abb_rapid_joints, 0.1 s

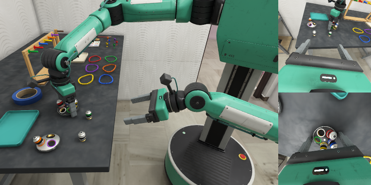R joints 77 69 -94 75 -91 73 22, 586 -598 16, 0 0 -100, -27 -96 0, 95. L joints 50 -2 -72 87 -143 37 11, 550 -312 107, 32 -86 -40, -94 -35 0, 98. Torso joints 615. Camera 924 -87 471, -73 -39 -56, -50 87 4
T_ROB_R: MoveAbsJ [77.0,68.8,-94.3,75.2,-90.7,72.6,22.2], vmax, fine, tool0;
T_ROB_R: g_MoveTo 95.2;
T_ROB_L: MoveAbsJ [50.2,-1.6,-71.6,86.6,-142.9,36.8,11.5], vmax, fine, tool0;
T_ROB_L: g_MoveTo 98.1;
Set_torso [615.3];

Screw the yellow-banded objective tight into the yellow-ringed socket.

T_ROB_R: MoveAbsJ [78.4,69.5,-93.7,76.2,-90.9,74.6,22.5], vmax, fine, tool0;
